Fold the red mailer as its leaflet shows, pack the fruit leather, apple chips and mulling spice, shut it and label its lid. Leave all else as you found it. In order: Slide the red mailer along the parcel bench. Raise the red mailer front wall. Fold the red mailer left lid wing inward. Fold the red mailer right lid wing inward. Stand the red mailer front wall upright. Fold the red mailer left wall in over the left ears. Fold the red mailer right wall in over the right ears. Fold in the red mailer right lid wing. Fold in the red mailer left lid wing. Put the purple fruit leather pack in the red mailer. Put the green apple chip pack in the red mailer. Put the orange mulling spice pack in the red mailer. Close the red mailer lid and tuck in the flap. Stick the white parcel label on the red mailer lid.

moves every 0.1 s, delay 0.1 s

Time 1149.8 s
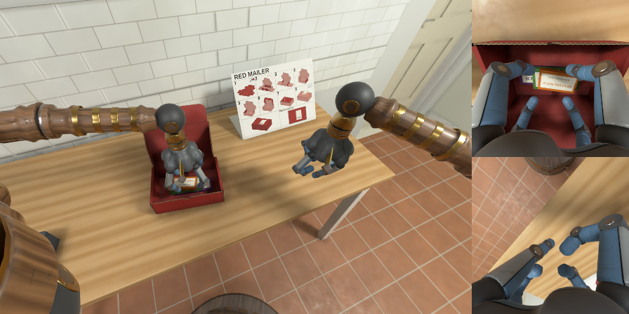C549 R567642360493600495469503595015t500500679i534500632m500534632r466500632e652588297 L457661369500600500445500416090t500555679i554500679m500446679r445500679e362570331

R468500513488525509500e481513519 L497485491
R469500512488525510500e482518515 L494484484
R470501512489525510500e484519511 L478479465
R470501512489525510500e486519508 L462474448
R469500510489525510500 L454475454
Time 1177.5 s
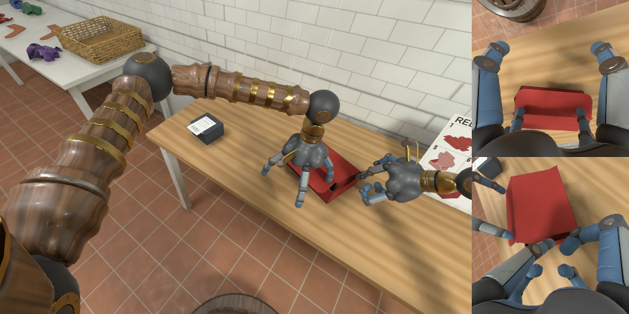C549 R610649360457571557567567468015t500500679i534500632m499534632r466500632e648635222 L554647362500600501401500512196t500609679i610500679m500391679r390500679e451561366

hold
hold
R507492491494496494500 L493489503500507500500
R516485482488493487500 L487478507500513500500
R521482479485491484500 L484471505500509500500
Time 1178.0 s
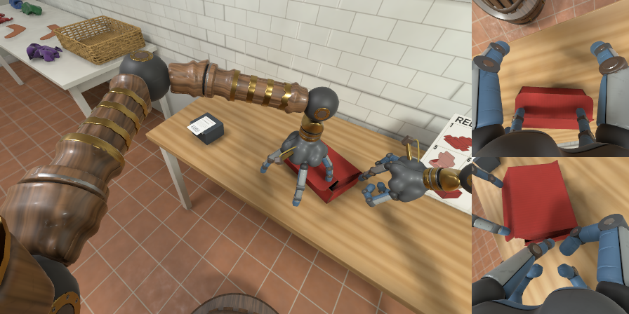C549 R612647357460576551572560466015t500500679i534500632m499534632r466500632e651631223 L552644363500600501402500519196t500609679i610500679m500390679r390500679e449560366

R524484480484490483500 L485470500e488482499
R530486482482490481500e531436529 L487471496e490482498
R535487484481489479500e527434533 L488475495e491487499
R541488487479488478500e520435538 L492486497e495494498
R542490490480488478500e513441540 L496496499
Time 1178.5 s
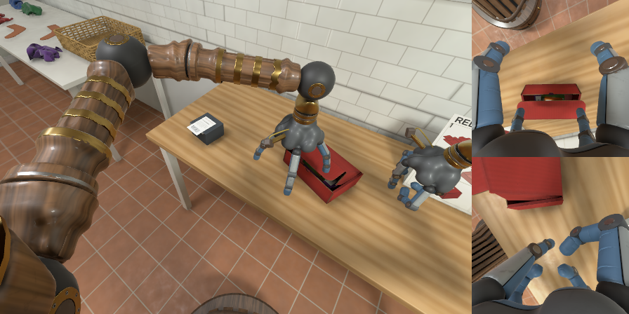C549 R629641346484597517593520469015t500500679i534500632m499534632r466500632e668599235 L545629362500600501403500524196t500609679i610500679m500390679r390500679e441551366

R527493495487493486500
R509497497
R501499498499499498500
hold
Rt500499501m501500501r500500501
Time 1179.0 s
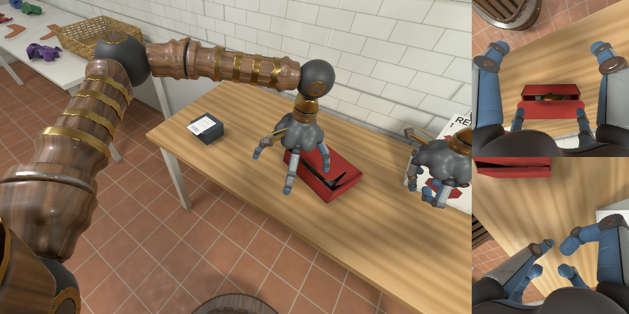C549 R640639343500600500597500476015t500500679i534500632m499534632r466500632e672584245 L545629362500600501403500524196t500609679i610500679m500390679r390500679e441550366

Rt500484506i504500513m501504513r496500513
Rt500448513i524500537m500524537r476500537
R499499499t500420508i556500546m500555545r445500546
Rt500411495i569500532m500569532r431500532
Rt500441490i553500512r447500512
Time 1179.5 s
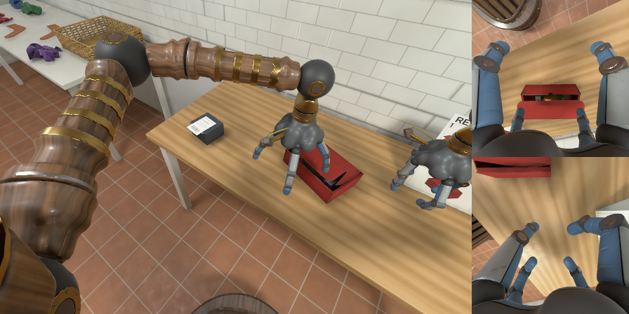C549 R640639343500600500597500476111t500438691i569500675m500569675r431500675e672583245 L545629362500600500403500524196t500609679i610500679m500390679r390500679e441550366

Rt500467489i528500499m500528499r472500499
hold
Rm500503499
Rt500497499i501500500m500501500r499500500
Rt500499500
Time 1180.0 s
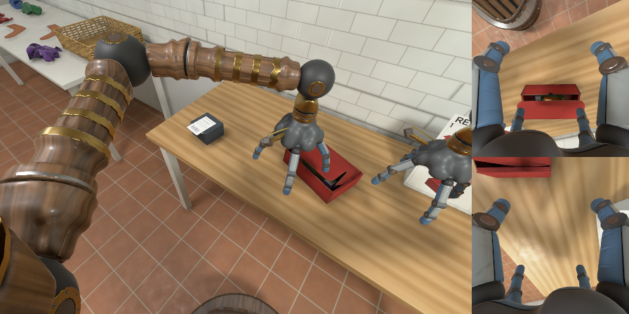C549 R640639343500600500597500476195t500391679i610500679m500609679r391500679e672583245 L545629362500600501403500524196t500609679i610500679m500390679r390500679e441550366

hold
R501499506
R508501532
R514503558e492494552
R510506566e487493562
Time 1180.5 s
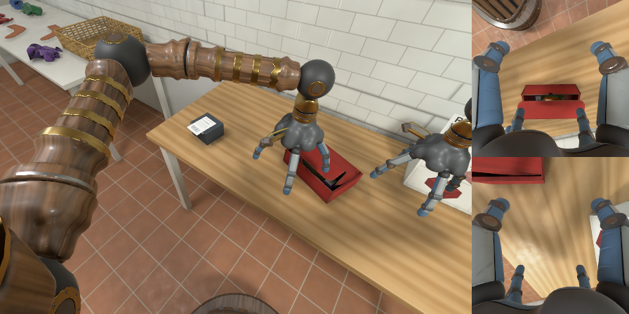C549 R642640353500600500597500476195t500390679i610500679m500610679r390500679e671583251 L545629362500600501403500524196t500609679i610500679m500390679r390500679e441550366

R502506563500501499500e483496560
R492506560e479498559
R483506559e475497559
R478508558e471498558
R476510556e467500556
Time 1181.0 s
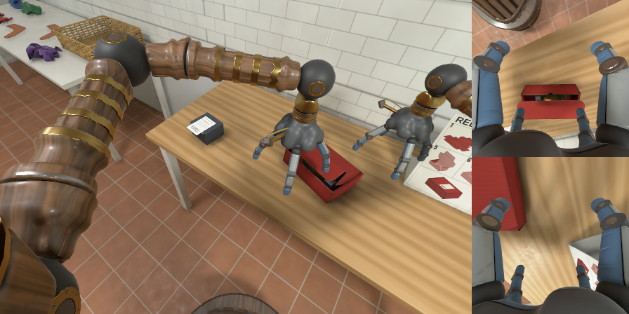C549 R640644387499600499597500475195t500390679i610500679m500610679r390500679e661580282 L545629362500600501403499524196t500609679i610500679m500390679r390500679e441550365

R477513548e468503547
R480515537e472505536
R484520525e477509527
R487524517e481512519
R490527510e485514514
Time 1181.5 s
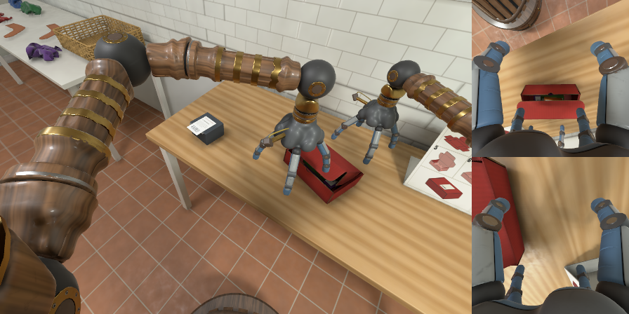C549 R630654409500600499597500476195t500390679i610500679m500610679r390500679e646582305 L545629362500600501403500524196t500609679i610500679m500390679r390500679e441550365

R492526505
R492520500501500500500
R492513496
R494506495500500500500
R495502496
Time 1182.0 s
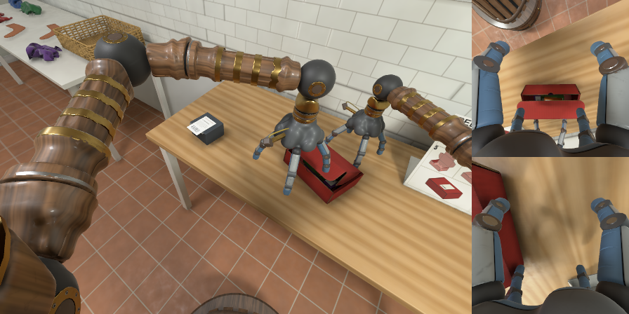C549 R626666410500600499597500476195t500390679i610500679m500610679r390500679e642588307 L545629362500600501403500524196t500609679i610500679m500390679r390500679e441550365

R497499498500500501500
hold
hold
hold
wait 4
L508512504
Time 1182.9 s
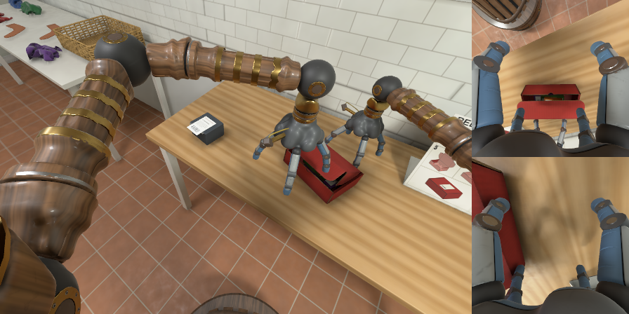C549 R626666410499600499597501476195t500390679i610500679m500610679r390500679e643589307 L545629362500600501403500524196t500609679i610500679m500390679r390500679e441550365

L515524508
L512524507
L506518503
L502515501
L501515500
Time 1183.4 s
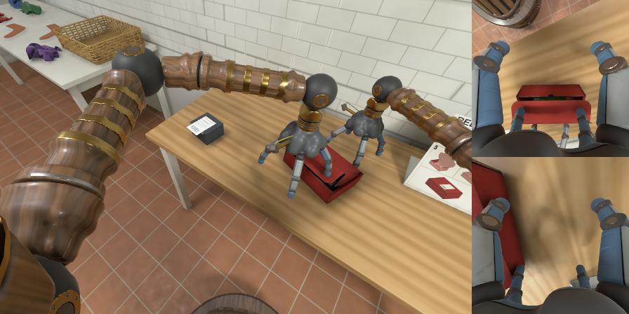C549 R625666410499600499597501476195t500390679i610500679m500610679r390500679e642589307 L550640365499600500403499524196t500609679i610500679m500390679r390500679e446557366

L503512502
L505508503
L506506503
L506505503
L506505504
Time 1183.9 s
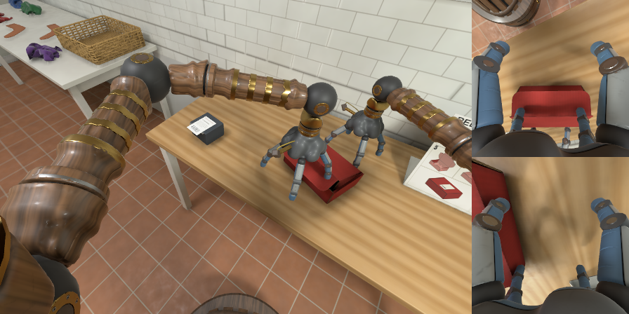C549 R626666410499600499597501476195t500390679i610500679m500610679r390500679e642589307 L553645366500600501403499524196t500609679i610500679m500391679r391501679e449561366

L507506504e510503499
L507507503r499498499
L506508504r499498499
Rr498498499 L502512502m497497499r497496499
Rt500498499r497496499 L498518498m495496498r495495498
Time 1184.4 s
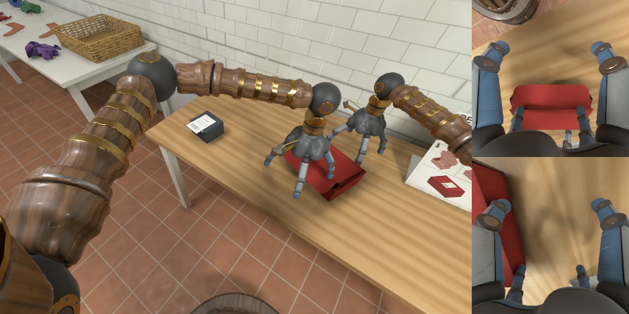C549 R626663410499600499597501475195t500392680i610500679m500610679r393503680e643588307 L556647368500600500403499524196t500609679i610500679m504393680r395504680e453561366

R496499498t500497498r496495498 L495518497m494495498r493494498
L494515496m494495498r493493498
Rt500496498r495494498 L495508497m495495498r493494498
Lm496496498r494494498
Rt500496499r494494498 L500503500r495495498
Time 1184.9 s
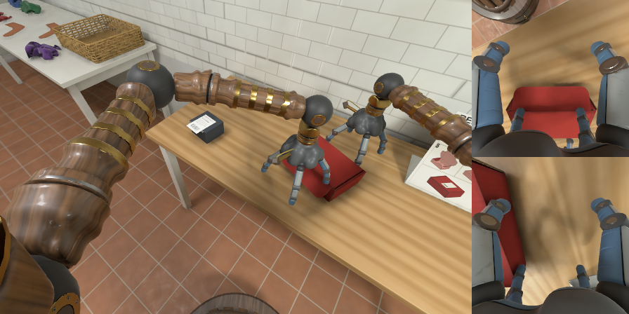C549 R626663410500600500597500475195t500392679i610500679m500610679r393502679e643588307 L554654367501600501403500524196t500609679i610500679m500390678r391500679e451565366

hold
Rt500496499 L500500500e506499499
Rr493495498 L497487498e502492500
Re496503504 L492472495m497498500e496485500
Rt500497499r494496498 L483463489e486480500
